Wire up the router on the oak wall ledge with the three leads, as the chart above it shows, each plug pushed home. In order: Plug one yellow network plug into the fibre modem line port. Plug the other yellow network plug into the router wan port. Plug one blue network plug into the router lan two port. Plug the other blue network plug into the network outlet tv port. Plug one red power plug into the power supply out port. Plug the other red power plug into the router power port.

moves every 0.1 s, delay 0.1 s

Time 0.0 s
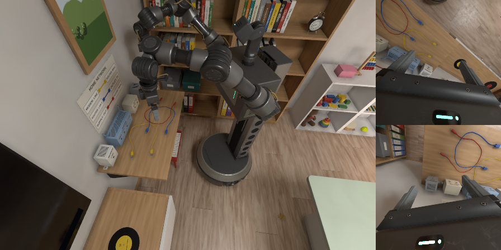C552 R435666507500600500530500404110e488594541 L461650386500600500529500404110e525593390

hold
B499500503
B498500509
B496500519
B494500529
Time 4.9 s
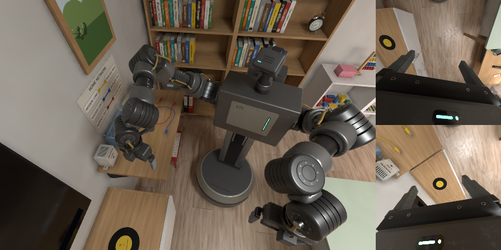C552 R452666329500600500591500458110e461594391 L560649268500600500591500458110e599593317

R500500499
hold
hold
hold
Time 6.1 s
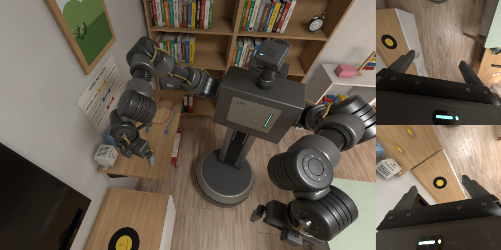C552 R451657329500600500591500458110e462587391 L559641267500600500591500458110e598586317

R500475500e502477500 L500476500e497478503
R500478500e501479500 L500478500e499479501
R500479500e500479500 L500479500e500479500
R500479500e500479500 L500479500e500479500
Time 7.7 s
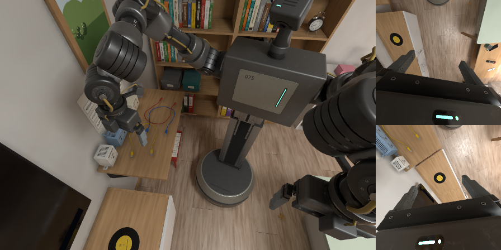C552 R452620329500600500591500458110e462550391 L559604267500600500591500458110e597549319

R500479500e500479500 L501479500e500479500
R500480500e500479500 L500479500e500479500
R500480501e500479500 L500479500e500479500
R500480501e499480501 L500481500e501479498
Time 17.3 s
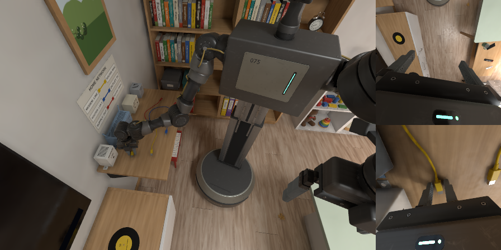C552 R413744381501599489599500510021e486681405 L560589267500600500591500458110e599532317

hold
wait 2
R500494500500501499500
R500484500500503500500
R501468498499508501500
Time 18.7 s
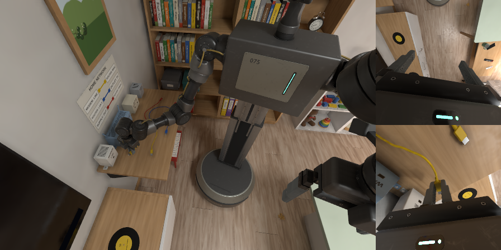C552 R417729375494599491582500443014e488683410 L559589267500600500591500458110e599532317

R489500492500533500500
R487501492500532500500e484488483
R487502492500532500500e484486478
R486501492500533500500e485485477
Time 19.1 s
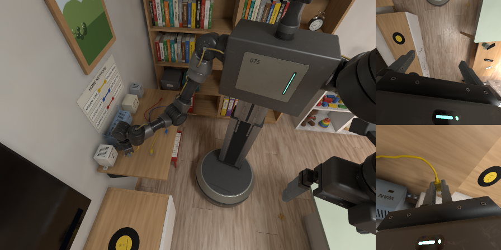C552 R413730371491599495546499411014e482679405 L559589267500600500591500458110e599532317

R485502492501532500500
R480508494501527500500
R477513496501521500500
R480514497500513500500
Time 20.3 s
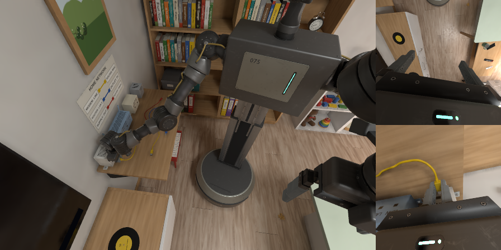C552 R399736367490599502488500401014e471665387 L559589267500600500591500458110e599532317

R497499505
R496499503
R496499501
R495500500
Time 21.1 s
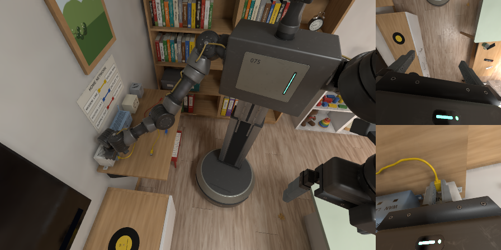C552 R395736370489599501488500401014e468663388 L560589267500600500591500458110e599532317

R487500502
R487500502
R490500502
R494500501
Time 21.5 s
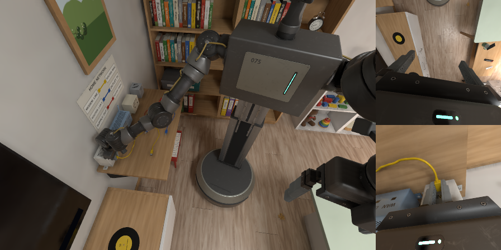C552 R393736370491600501488500401014e465661388 L560589267500600500591500458110e599532317

R498500501
R501500500
R502500500
hold
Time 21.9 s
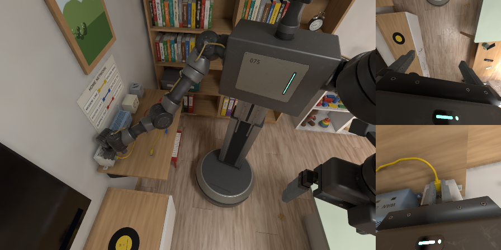C552 R393736370489599501488500401014e467663388 L559589267500600500591500458110e599532317

hold
R502500500500500500514
hold
hold
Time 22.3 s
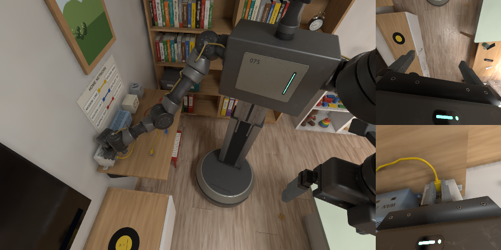C552 R393736370488599501488500401014e467663388 L559589267500600500591500458110e599532317

hold
hold
hold
hold
hold
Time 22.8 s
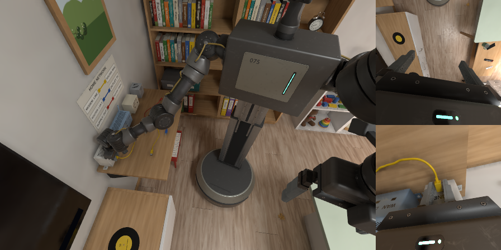C552 R394736370488599501488500401028e468663388 L559589267500600500591500458110e599532317

hold
hold
R502492500
R505483501500498499500
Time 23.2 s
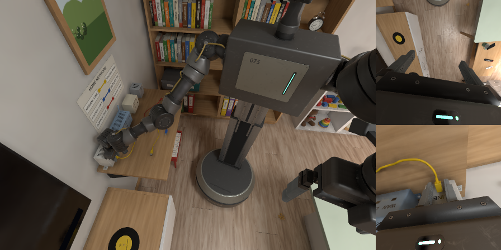C552 R394736370489599501488500401028e468663388 L559589267500600500591500458110e599532317

R513479503500491499500
R522481505500482500500
R530491506499474500500
R533501508500469499500
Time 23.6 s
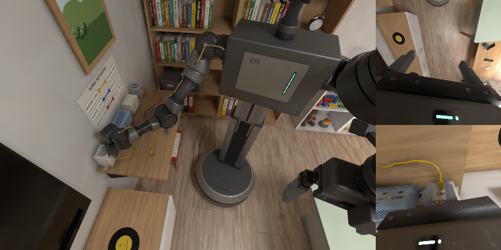C552 R400728371488599499506500400028e471669394 L559589267500600500591500458110e599532317

R533505509500467499500
R532505509500467500500
R532505509500468500500
R533505509500467500500
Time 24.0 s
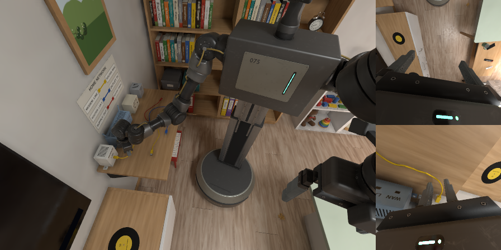C552 R414729375490599494552500414028e482680408 L559589267500600500591500458110e599532317

R532505509499467500500
R532505509499468501500
R532505509500469502500
R532505509500468503500
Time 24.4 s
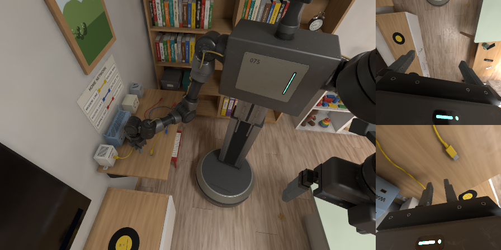C552 R428731379493599489586500449028e495687416 L559589267500600500591500458110e599532317

R531505508499469504500
R528504507499472504500e532506507
R521503506500479503500
R513502504500487502500
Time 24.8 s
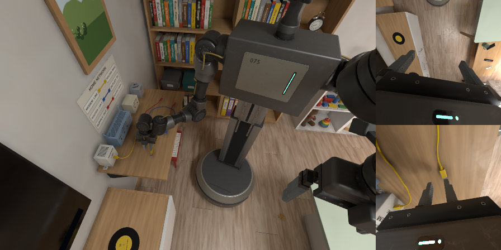C552 R440733383493599485599505490028e510690421 L559589267500600500591500458110e599532317

R506502502500494501500
R501501500500498500500
hold
hold
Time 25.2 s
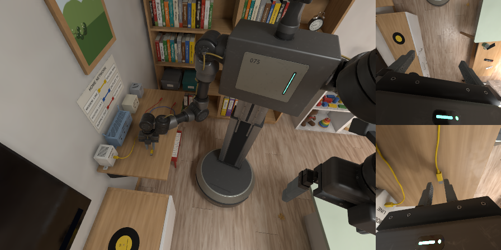C552 R443734384493599485600507499028e514691422 L559589267500600500591500458110e599532317

R501504500501501498500
R501510500502501497500
R501517500502500496500
R501522500502500495500
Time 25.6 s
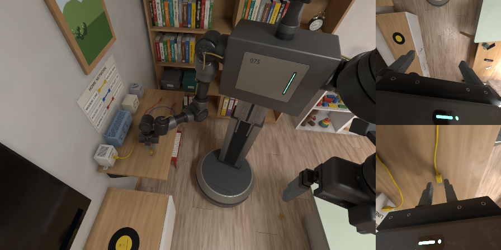C552 R443737384496599487600504498028e513691421 L559589267500600500591500458110e599532317

R501519499502501496500
R500513499
R500507500
hold
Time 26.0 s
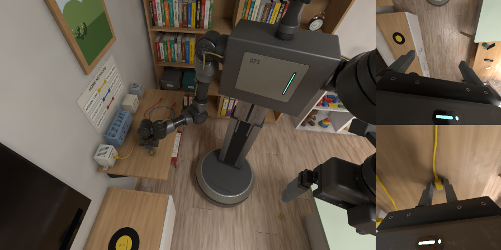C552 R443744384501599489600499497028e513690417 L559589267500600500591500458110e599532317

hold
R500499501500500501472
hold
R501500500
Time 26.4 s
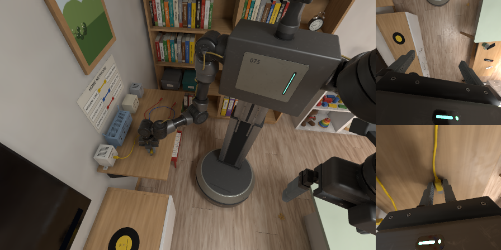C552 R443744384500599489600500497017e513690417 L559589267500600500591500458110e599532317

hold
hold
R500500500
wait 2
R500493500
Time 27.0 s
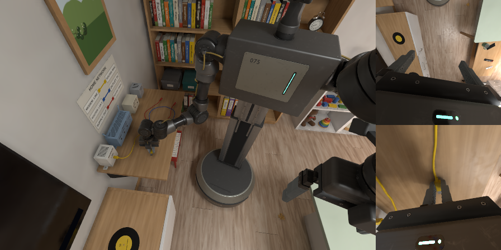C552 R443744384500599489600500497014e513690417 L559589267500600500591500458110e599532317

R499483500500502500500
R496470502498507504500
R493462503495512508500
R488471506495520506500
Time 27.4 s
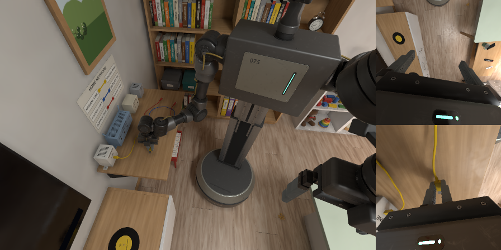C552 R442735384495599487599504490014e512691422 L559589267500600500591500458110e599532317

R481485508497527502500
R477495509498531499500
R477500510499531497500
R477501510500531496500
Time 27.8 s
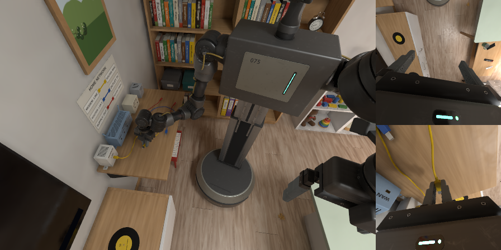C552 R434729387487598486588505452014e507690425 L560589267500600500591500458110e599532317

R477501510500531496500
R478501511500530496500
R478500511500530497500e472492499
R478500510500531497500e471490499
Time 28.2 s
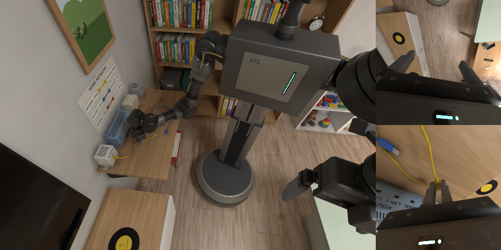C552 R424729392488599492557501418014e497688425 L559589267500600500591500458110e599532317

R478501509501531497500
R477501510501530498500
R476502510500529499500
R475507510500525500500
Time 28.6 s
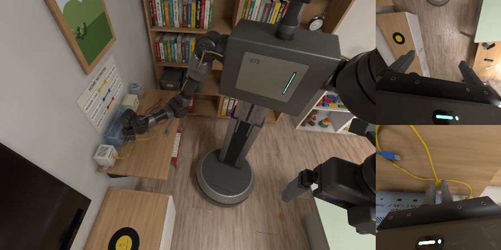C552 R414730396489599499515500401014e485684423 L559589267500600500591500458110e599532317

R475512509500519500500
R479513507501512501500
R486511504501506501500
R493506502500502500500
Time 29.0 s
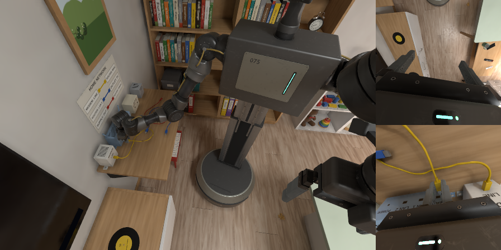C552 R404735399490599501489500401014e479679412 L559589267500600500591500458110e599532317

R498502501500501500500
hold
hold
R499499503
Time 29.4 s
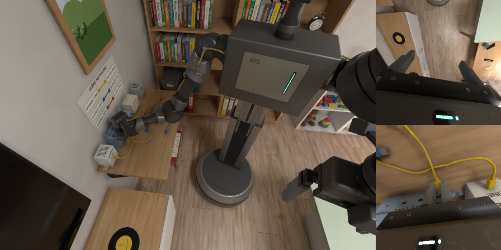C552 R403736399490599502488500401014e478678410 L559589267500600500591500458110e599532317

R498498506
R497498507500500501500
R496499505
R496500503
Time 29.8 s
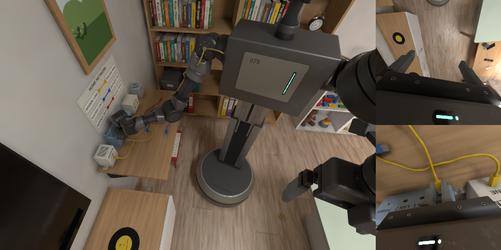C552 R402735401489599502488500401014e477678411 L559589267500600500591500458110e599532317

R496500501
R495500500
R493500500
R491499501
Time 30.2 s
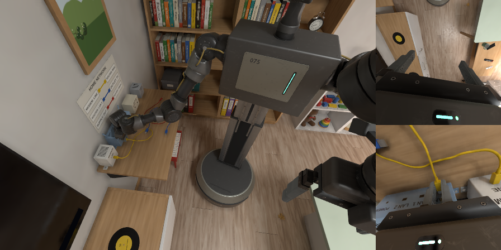C552 R400736402489599502488500401014e476677410 L559589267500600500591500458110e599532317

R489500502
R488500502
R487500502
R488500502
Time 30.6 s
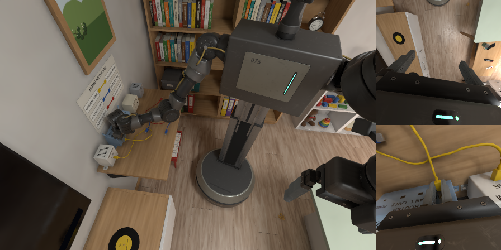C552 R397735402490599501488500401014e473675408 L560589267500600500591500458110e599532317

hold
R494500501
R499500500
R501500499
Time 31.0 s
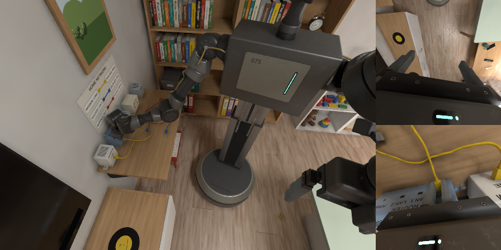C552 R397735402490599502488500401014e473675408 L560589267500600500591500458110e599532317

R502500499
hold
hold
hold
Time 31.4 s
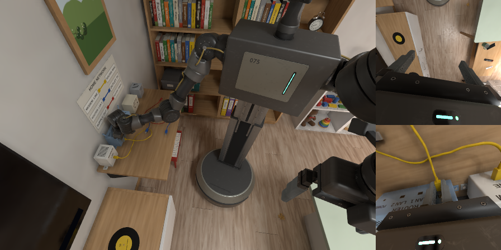C552 R397736402488599502488500401014e474676409 L559589267500600500591500458110e599532317

hold
R502499500499500499514
hold
hold
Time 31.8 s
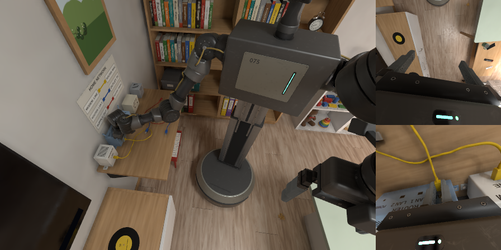C552 R397736402489599501488500401021e474676409 L559589267500600500591500458110e599532317

hold
R500500500
hold
hold
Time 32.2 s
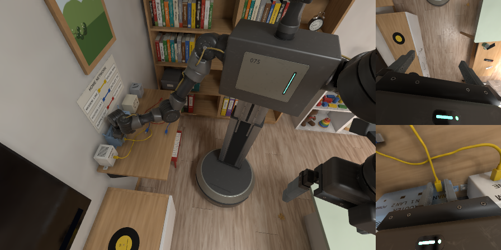C552 R398735402489599501488500401028e474676409 L559589267500600500591500458110e599532317

hold
hold
R502491500
R505484501501498501500
R512482506501489501500
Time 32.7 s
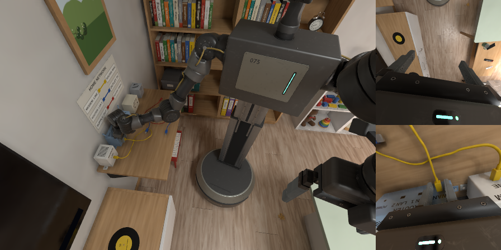C552 R398734402489599501488500401028e474676410 L559589267500600500591500458110e599532317

R520484510500480500500
R523492515500473499500
R524501517500469499500
R525506518500468500500
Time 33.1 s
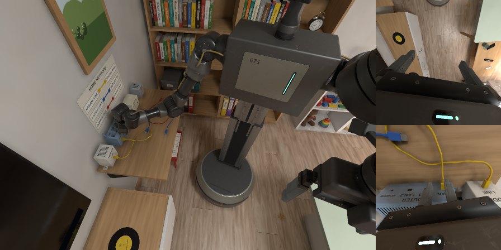C552 R405728406488599499514501401028e480681423 L559589267500600500591500458110e599532317

R524506518500467501500
R524506518500467502500
R523505518501468502500
R524505518502468503500e528508501
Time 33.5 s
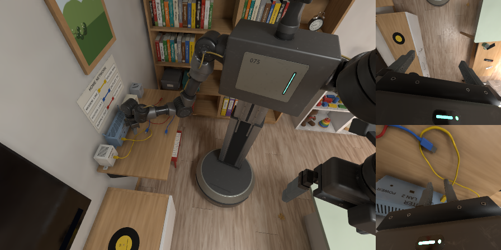C552 R415730414489599493559501419028e493687426 L559589267500600500591500458110e599532317

R523505517502468504500e527507498
R523506517502469502500e524505497
R521505515502472500500e517503499
R515504512501479499500e510502501
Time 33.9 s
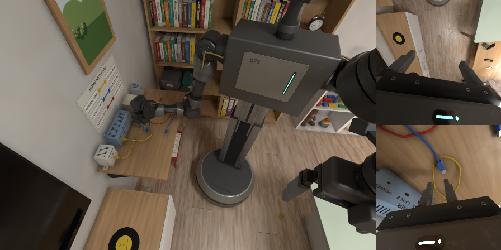C552 R425732422489599490589506455028e505690426 L559589267500600500591500458110e599532317

R509503508501486498500e504501502
R505502504501493498500
hold
hold
